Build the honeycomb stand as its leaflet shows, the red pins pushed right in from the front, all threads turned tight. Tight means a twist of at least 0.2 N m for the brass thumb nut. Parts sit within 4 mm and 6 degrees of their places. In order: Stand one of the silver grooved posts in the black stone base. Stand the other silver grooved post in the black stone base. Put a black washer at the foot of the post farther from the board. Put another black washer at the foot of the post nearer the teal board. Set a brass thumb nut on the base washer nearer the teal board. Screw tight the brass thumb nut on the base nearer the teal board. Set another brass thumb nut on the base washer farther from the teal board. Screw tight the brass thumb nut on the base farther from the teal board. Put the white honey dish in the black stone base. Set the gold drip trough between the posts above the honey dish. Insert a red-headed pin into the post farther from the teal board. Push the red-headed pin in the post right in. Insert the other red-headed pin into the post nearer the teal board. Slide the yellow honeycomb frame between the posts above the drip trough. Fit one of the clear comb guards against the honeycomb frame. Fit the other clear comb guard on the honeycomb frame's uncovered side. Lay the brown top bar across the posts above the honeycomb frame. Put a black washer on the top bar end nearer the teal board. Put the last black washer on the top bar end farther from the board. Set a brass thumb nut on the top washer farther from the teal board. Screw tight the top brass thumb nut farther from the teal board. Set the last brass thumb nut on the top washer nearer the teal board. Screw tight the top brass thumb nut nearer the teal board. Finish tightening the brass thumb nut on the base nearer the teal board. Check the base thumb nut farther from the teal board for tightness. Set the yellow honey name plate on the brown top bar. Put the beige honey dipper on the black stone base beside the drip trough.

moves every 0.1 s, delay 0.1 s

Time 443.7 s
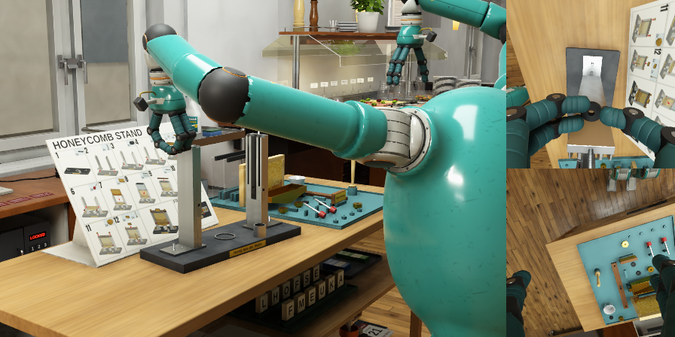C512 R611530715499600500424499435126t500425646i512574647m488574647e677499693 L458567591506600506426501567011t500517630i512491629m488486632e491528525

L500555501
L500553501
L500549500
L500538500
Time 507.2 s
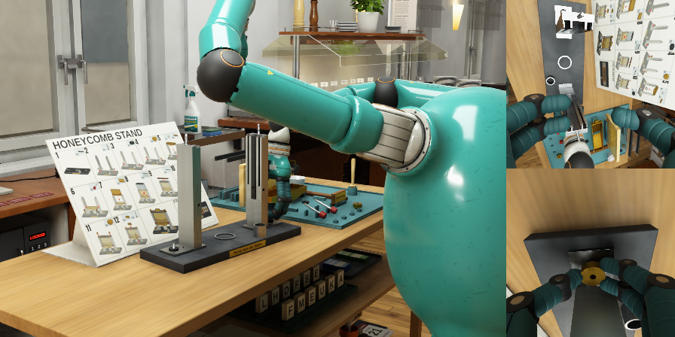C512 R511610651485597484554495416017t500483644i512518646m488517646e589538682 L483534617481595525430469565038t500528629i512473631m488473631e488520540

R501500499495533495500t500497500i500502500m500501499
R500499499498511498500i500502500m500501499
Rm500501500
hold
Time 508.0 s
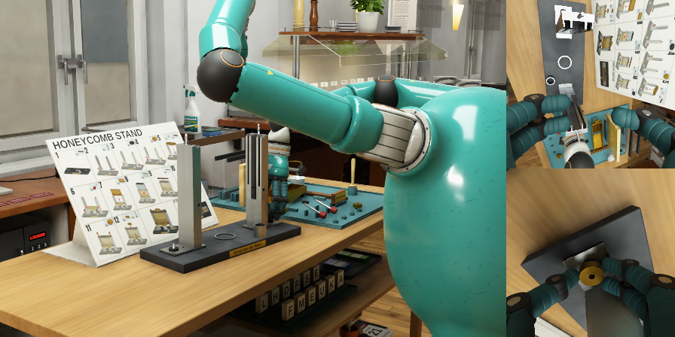C512 R511610650485597483559496420023t500480644i512520646m488519645e589539683 L483534617481595525430469565038t500528629i512473631m488473631e488520540

R499499500508444509500t500497502i500497501m500499502
R500500499508443509500t500502500i500497499m500499500
R500500499508447509500t500513496i500489497m500491497
R500500499505467506500t500524490i500482493m500483493
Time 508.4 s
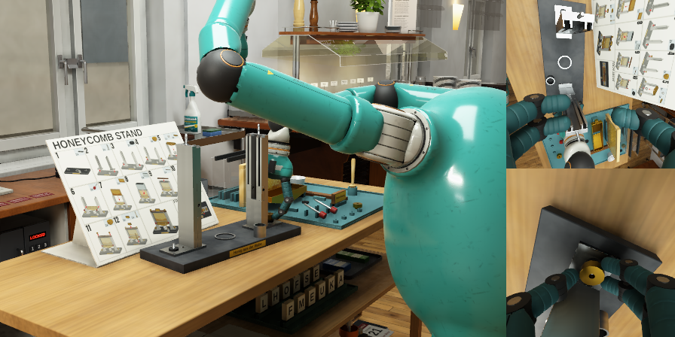C512 R511610650485597483599514491020t500481644i512518646m488517646e589542683 L483534617481595525430469565038t500528629i512473631m488473631e488520540

R499500500501493501500t500520491i500484494m500485494
R500500501497522496500t500518493i500485495m500487496
R500500501494545493500t500516493i500486495m500488496
R500500501492555492500t500515494i500487496
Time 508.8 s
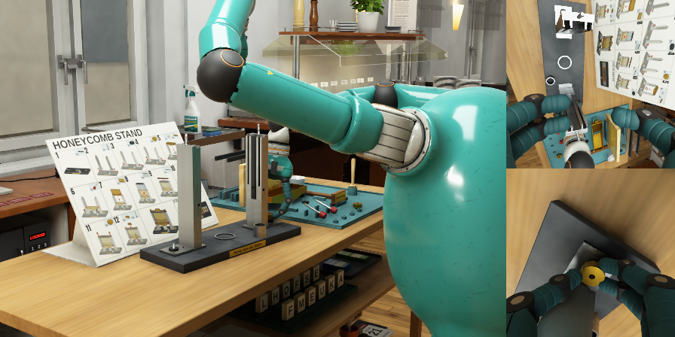C512 R511610650485598484597511476016t500483644i512516645m488516645e589542683 L483534617481595525430469565038t500528629i512473631m488473631e488520540

R501500501492557491500t500511496i500491497m500491497
R501500500491557491500t500503499i500497499m500497499
R501500500492553491500t500499500i500501500m500500499e499490497
R501500500495533494500t500497500i500502499m500502499
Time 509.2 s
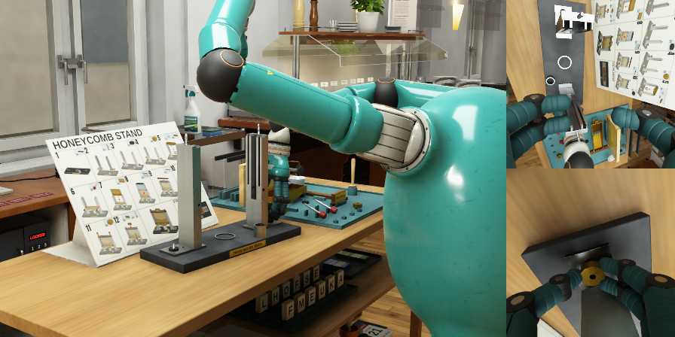C512 R511610651485597484537490408018t500482644i512517646m488517646e589538682 L483534617481595525430469565038t500528629i512473631m488473631e488520540

R500500499499507499500i500503500
R500500500503478504500m500501500
R500500500506455507500i500501500
R499499500508445508500
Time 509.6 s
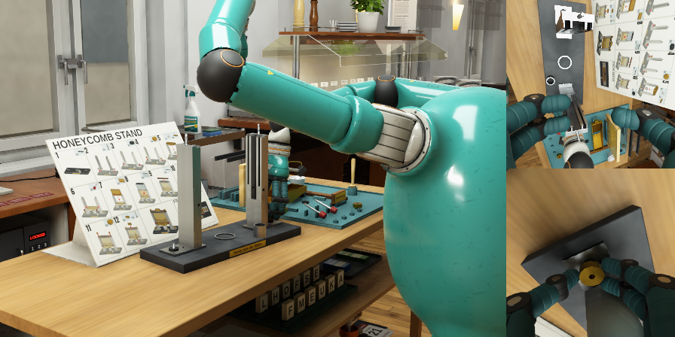C512 R511610650485597483559496420022t500480644i512520646m488519645e589539683 L483534617481595525430469565038t500528629i512473631m488473631e488520540

R499500499508443509500t500497501i500498501m500503501
R500500499508443510500t500502500i500498500m500498500
R500500499508448509500t500513496i500490497m500490497
R500500500505468505500t500523490i500482493m500482493
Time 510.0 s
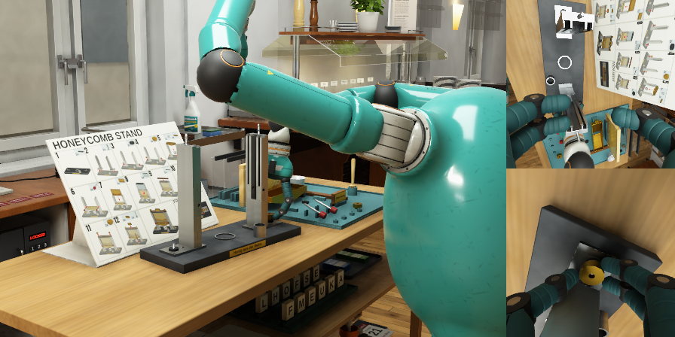C512 R511610650485597483598512482022t500479644i512519646m488519646e589542683 L483534617481595525430469565038t500528629i512473631m488473631e488520540

R500500499501492501500t500524489i500481492m500482493
R500500500497522497500t500521491i500483494m500484495
R500500500493545493500t500515494i500488496m500489497
R500500500492555491500t500513495i500490497m500489497
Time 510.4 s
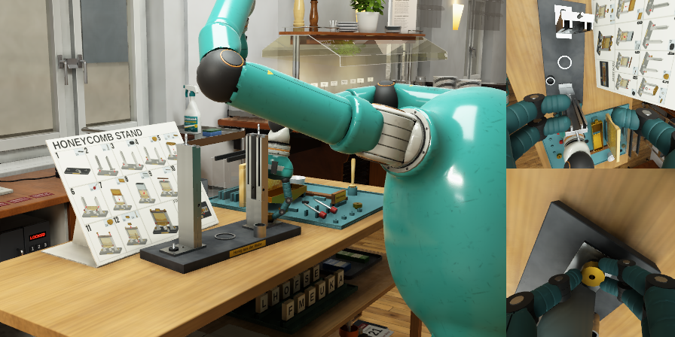C512 R511610650485597483594509466017t500483644i512516645m488517646e589542683 L483534617481595525430469565038t500528629i512473631m488473631e488520540

R500500500492557491500t500510497i500493498m500492498
R501500500492557491500t500503499i500497499m500497499
R501500500492553491500t500499500i500500499m500500499e499490498
R500500499495532495500t500498500i500502500m500501499
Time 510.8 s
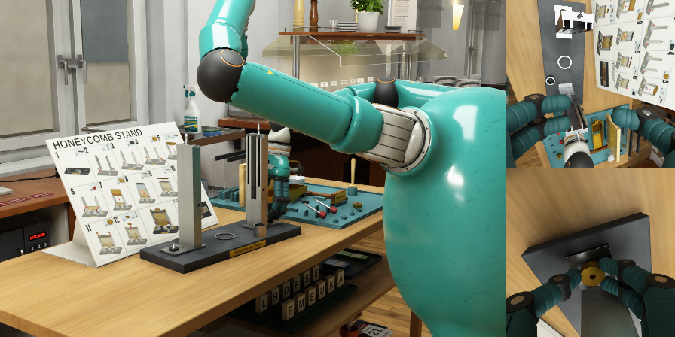C512 R511610651485597484537490408018t500482644i512516646m488518646e589538682 L483534617481595524430469565038t500528629i512473631m488473631e488520540

R500500500499507499500t500498500i500503500m500502499
R500500500503478503500m500502500
R499500500506455507500
R499500499508446509500
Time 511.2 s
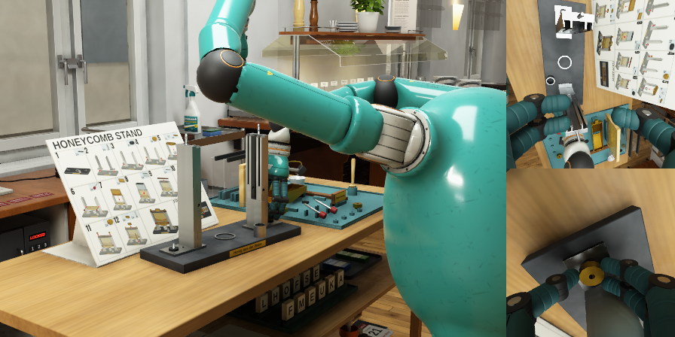C512 R511610650485597483560495420023t500479644i512519646m488519646e589539683 L483534617481595525430469565038t500528629i512473631m488473631e488520540

R499500500508444509500t500497501i500498501m500498501
R500500499508443509500t500501500i500499500m500499500
R500500499508447509500t500510497i500492498m500493498
R500500500505467506500t500520492i500485494m500486494
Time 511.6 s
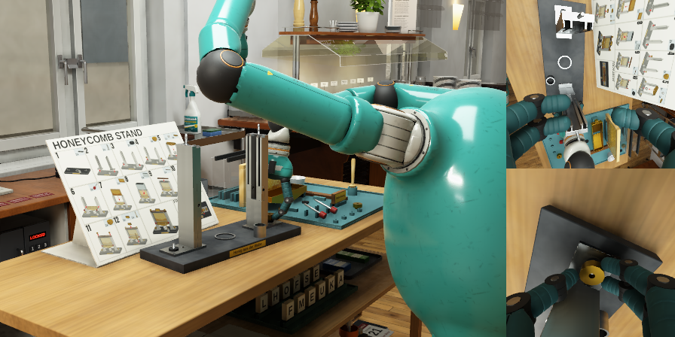C512 R511610650485597483598512481023t500479645i512519646m488519646e589542683 L483534617481595525430469565038t500528629i512473631m488473631e488520540

R500500500501493501500t500524489i500480492m500482493
R500500501497522496500t500517493i500484494m500488496
R500499501494545493500t500514495i500487496m500491498
R500500501492555492500t500513495
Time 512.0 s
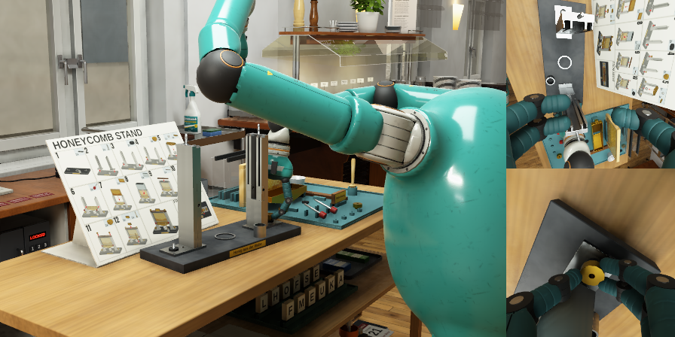C512 R511610650485598484594509466017t500482644i512518646m488516645e589542683 L483534617481595525430469565038t500528629i512473631m488473631e488520540

R501500501491557491500t500510497i500491497m500494498
R501500501491557490500t500503499i500497499m500497499
R501500500492553491500t500499500i500500499m500500499
R502500500495533494500t500497500i500502499m500501499
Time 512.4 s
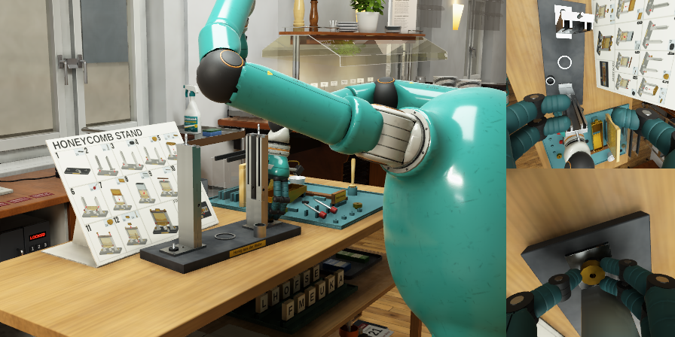C512 R511610650485597484537490408019t500482644i512518646m488517646e589539683 L483534617481595525430469565038t500528629i512473631m488473631e488520540

Ri500502500m500501499e500495498
R500501500500502500500
hold
hold
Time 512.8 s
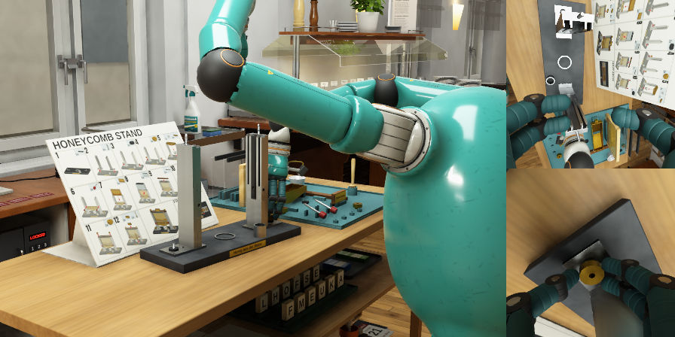C512 R511610650484597484527488404023t500479644i512520646m488518645e589537682 L483534617481595525430469565038t500528629i512473631m488473631e489519540

R500500500t500501500
hold
R500500500502487502500
R499500499505464506500
R498501499507449508500
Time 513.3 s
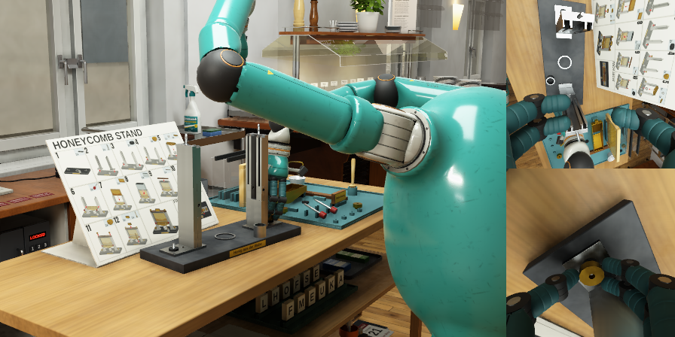C512 R511611650485597484542492410023t500479644i512520646m488518645e589539682 L483534617481595525430469565038t500528629i512473631m488473631e488520540

R499500499508444509500
R500500499509443509500
R500500499509443510500
R500500499506456507500t500497501i500496500m500503501
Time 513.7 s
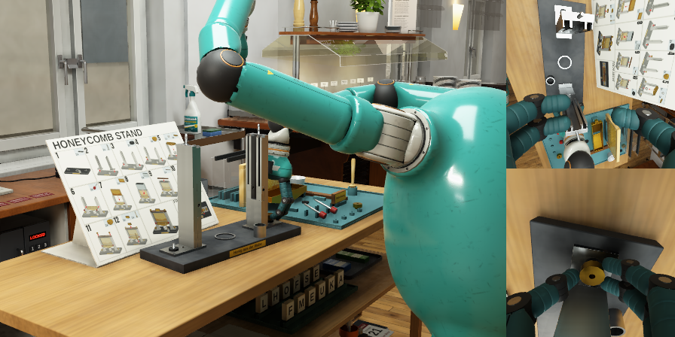C512 R511611650485597484592508461022t500480644i512520646m488518645e589541683 L483534617481595525430469565038t500528629i512473631m488473631e488520540

R500500500503479503500t500502500i500497499m500499500
Rt500512496i500489497m500491498
Rt500523490i500483493m500483494
Ri500483493
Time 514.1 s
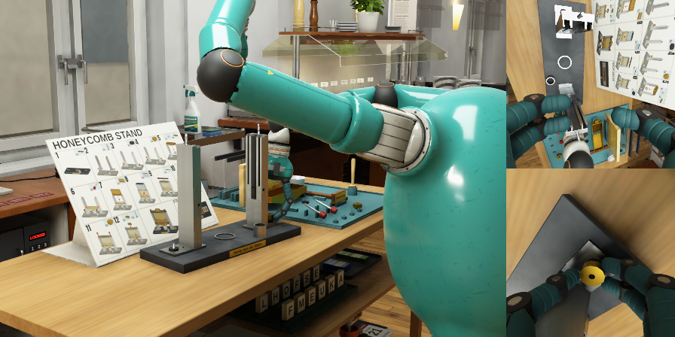C512 R511611650485597484599515501020t500481644i512519646m488517645e589543683 L483534617481595525430469565038t500528629i512473631m488473631e489520540

Rt500515494i500485495m500489496
R500499500498513498500m500490497
R500499500495536495500
R500500501492551492500
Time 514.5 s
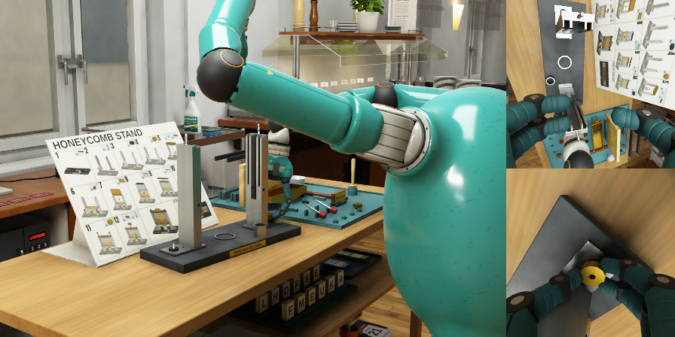C512 R511611650485598484599514493016t500483644i512518645m488515645e589543683 L483534617481595525430469565038t500528629i512473631m488473631e489520540

R500500501491556491500
R500500500492557491500
R500500500492557491500
R500500500493544493500t500515494i500485494m500487495
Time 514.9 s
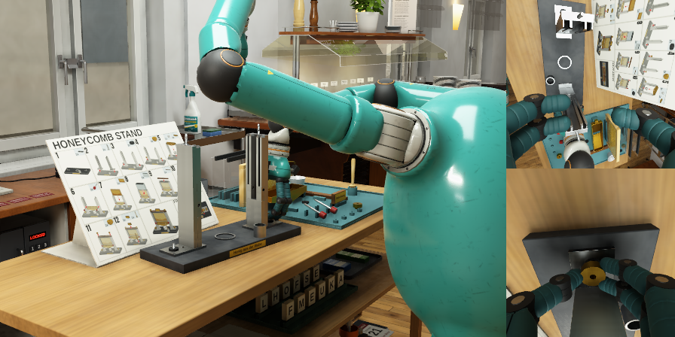C512 R511611651484597484555495416016t500484643i512518646m488515646e589539682 L483534617481595525430469565038t500528629i512473631m488473631e489520540

R500499500496521496500t500518492i500483493m500485493
R500499499t500520491i500481492m500483493
R499499499500501500500t500521490i500480492m500482492
hold
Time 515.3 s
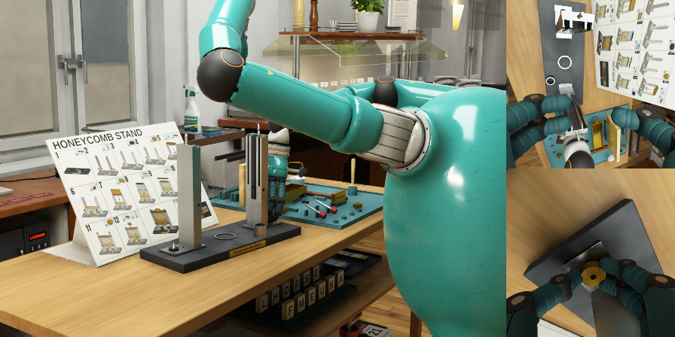C512 R511611651485598484528488405015t500484643i512517646m488515646e589539682 L483534617481595524430469565038t500528629i512473631m488473631e488520540

hold
R499499499499500500500t500511496i500490497m500491497
Rt500501500i500500499m500500501
Rt500499500i500501500m500501500
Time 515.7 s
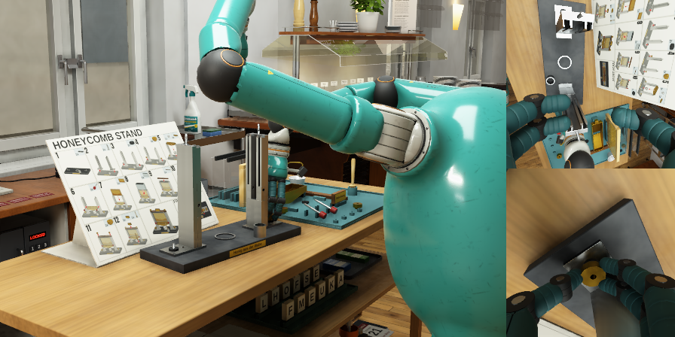C512 R511611651485598484528489405016t500484643i512518646m488516646e589539682 L483534617481595525430469565038t500528629i512473631m488473631e489520540

Rt500497500i500503500m500502500
Rm500502499
R500501500
hold
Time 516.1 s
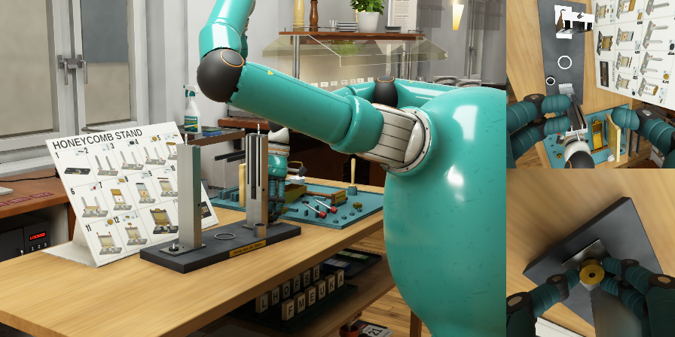C512 R510611650485597483527488405022t500480644i512521647m488518646e589539682 L483534617481595525430469565038t500528629i512473631m488473631e489520540

hold
R501500500502487502500
R500500499505464506500
R500500499508449508500
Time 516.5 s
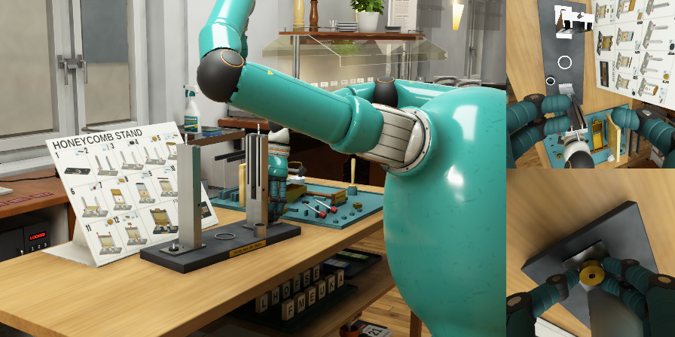C512 R511611650485597483542491410022t500480644i512521647m488518646e589539682 L483534617481595525430469565038t500528629i512473631m488473631e488520540

R500500499508444509500
R500499499508443509500
R500500499508443509500
R500500499507456508500t500501502i500495500m500497501
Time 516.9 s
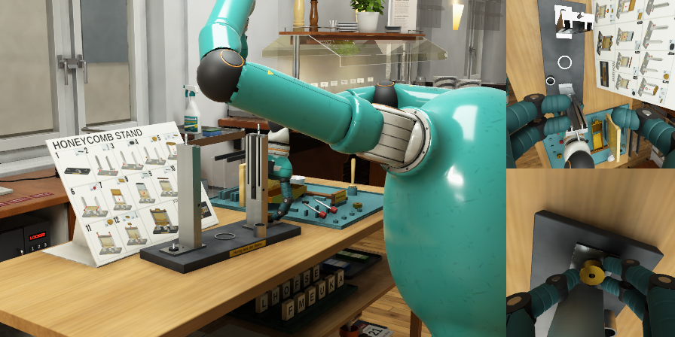C512 R511611650485597483598512483023t500480644i512521647m488519646e589543683 L483534617481595525430469565038t500528629i512473631m488473631e488520540

R500500499503479504500t500497502
Ri500499500
Rt500501500i500498499m500500499
Rt500512496i500491497m500493497
Rt500522491i500483494m500485494
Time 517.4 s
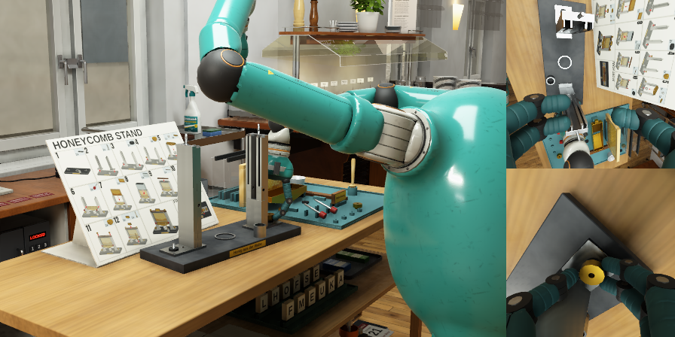C512 R511611650485597483599516501022t500479646i512520647m488517646e589544683 L483534617481595525430469565038t500528629i512473631m488473631e489520540

Rt500526487i500478491m500480492
Rt500518491i500482493m500485494
R500499501498513498500t500515493i500484494m500489495
R500499502495536495500t500518492i500482493m500487495
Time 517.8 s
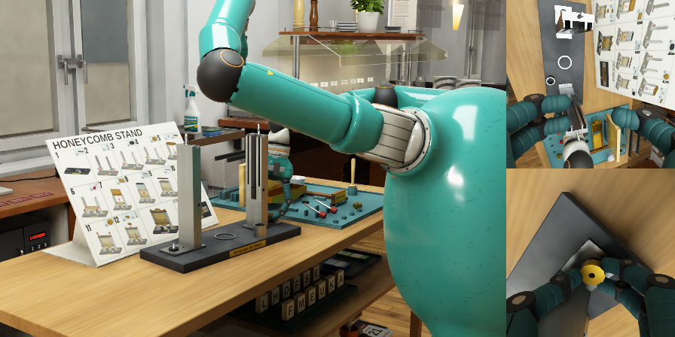C512 R511611649485597483599515499016t500483644i512518646m488514645e589543683 L483534617481595525430469565038t500528629i512473631m488473631e488520540

R500500502493552492500t500521490i500480492m500486494e500490499
R500500502492557491500t500523488i500478491m500485493
R501500502491557490500m500486494
R502500502491558490500
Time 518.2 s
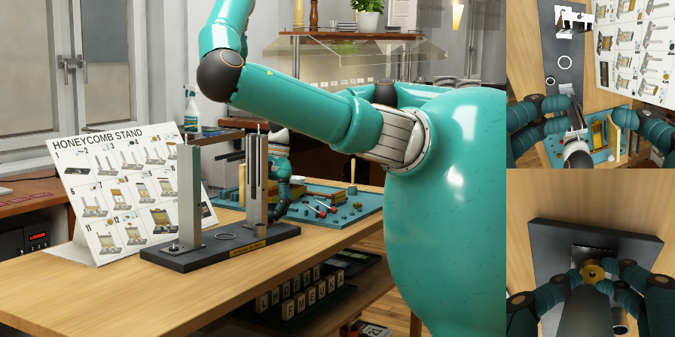C512 R510611650485598484572500430015t500483644i512517646m488513645e589540682 L483534617481595525430469565038t500528629i512473631m488473631e488520540

R500499500493545493500i500481492m500483493
R499499500497522497500
R499499499t500522489m500480491
hold
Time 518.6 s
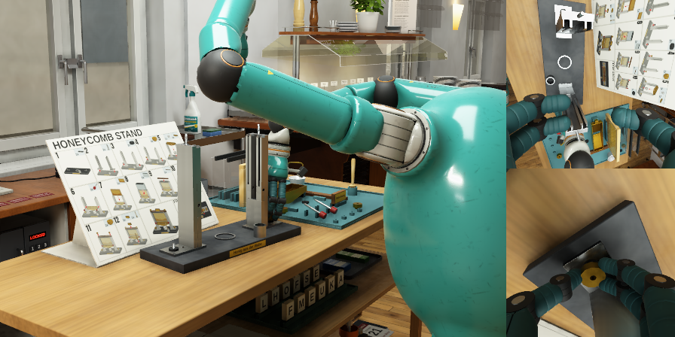C512 R511611651485598484528489405015t500484644i512516646m488516646e589538682 L484534617481595525430469565038t500528629i512473631m488473631e488520540

hold
Rt500512495i500490496m500490496
Rt500499500i500499500m500499500
Rt500499500i500501500m500501500
Rt500498500i500502500m500503500
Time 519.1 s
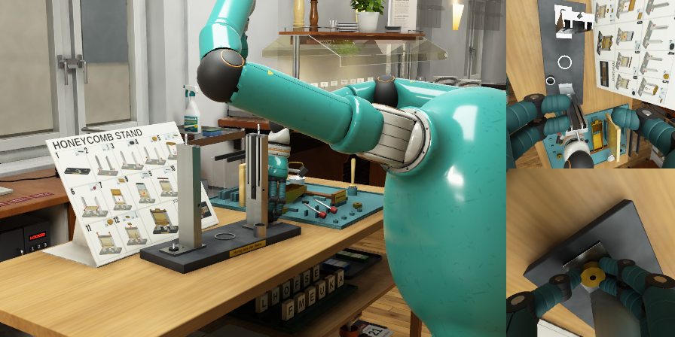C512 R511611651485597484528489405017t500482644i512517646m488516646e589538682 L483534617481595525430469565038t500528629i512473631m488473631e488520540

Rt500498500i500503500m500504500
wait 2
Ri500502500m500503500
Rt500498501
hold
Rt500497501i500501500
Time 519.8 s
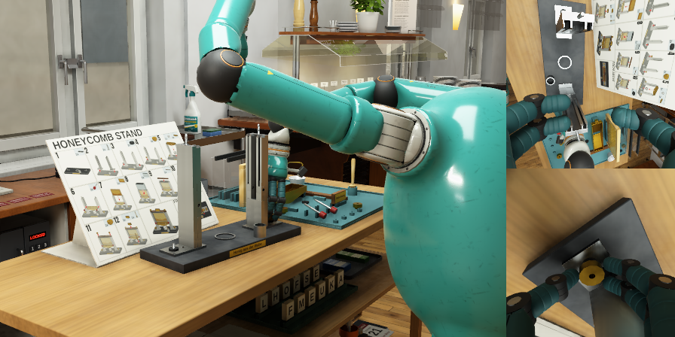C512 R511611650485597484528488405029t500477645i512523647m488522646e589538682 L483534617481595525430469565038t500528629i512473631m488473631e488520540

Rm500502500
Rt500499500
Rm500501501 Lt500501502i500498502m500498502
Rm500501501 Lt500511510i500488510m500488510
Lt500527516i500471516m500471516
Lt500536515i500464514m500464514
Rm500501500 Lt500535507i500469507m500469507
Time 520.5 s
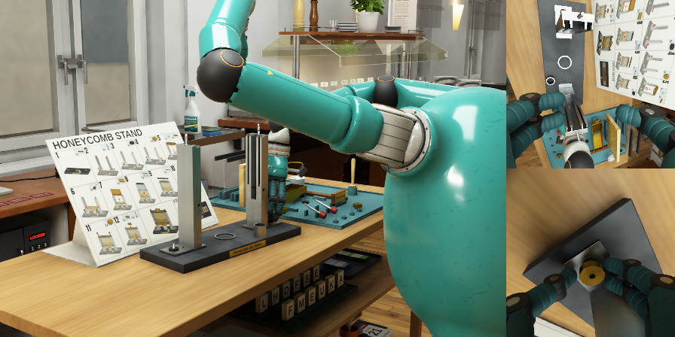C512 R511611650485597484528488405029t500477645i512523647m488523647e589538682 L483534617481595525430469565074t500545643i512454644m488454644e488520540

hold
Lt500511498i500489499m500489499
hold
hold
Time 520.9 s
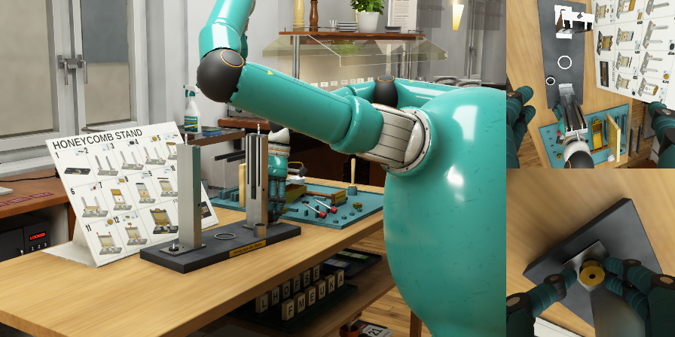C512 R511611650485597484528488405029t500477645i512523647m488523647e589538682 L483534617481595525430469565126t500574646i512428647m488428647e488520540

R502488502t500496500i500504500m500506500 Lt500492500i500509500m500509500
R505475505t500495500m500507500 Lt500487500i500512500m500512500
R512468511i500504500m500504500 Lt500488500i500512500m500511500
R521467517501500500500m500501500 L501501501t500491499i500511499m500510499
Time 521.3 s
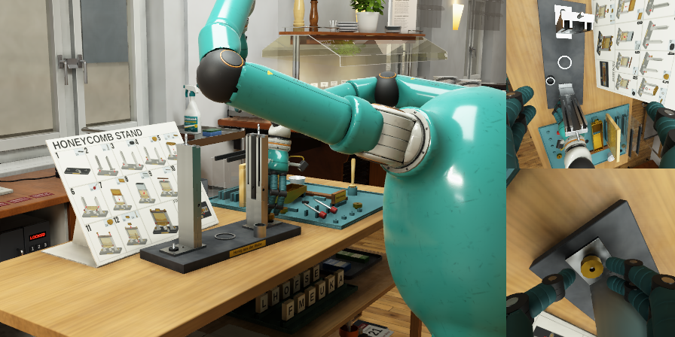C512 R512604652484597484528488405036t500473645i512526647m488528647e592533685 L483534617481595525430469565112t500565646i512436647m488436647e488520540

R530467523503500501500m500499500 L508504508500499499500t500494500i500511500m500511500
R537470526503500502500 L516508516500498498500t500495500i500511500m500511500e499496511
R539472528503500502500 L524512524499497498500t500494500i500512500m500512500e499494518
R539472528503500501500 L531515530499496497500t500493500i500512500m500511500
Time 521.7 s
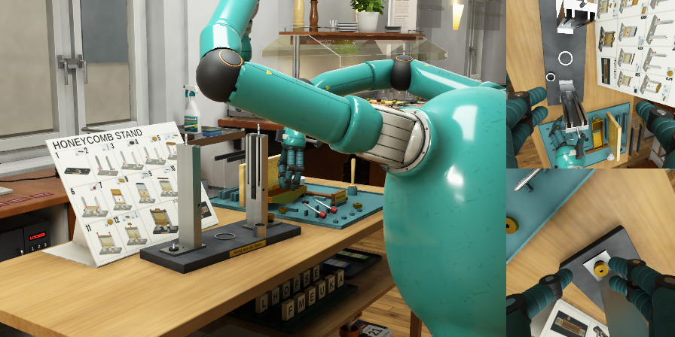C512 R526590662482598487528493404038t500472645i512527647m488528647e609522696 L488536622482595524428471563092t500557646i512448647m488448647e488518545

R539472528503500501500 L534517533500496496500t500493500i500512500m500511500
R539472528503500501500 L535518533500496496500t500492500i500512500m500512500
R539471528503500501500 L535517534500496496500t500492500i500512500m500512500
R538472528503500501500 L536517534500496497500t500491500i500512500m500512500
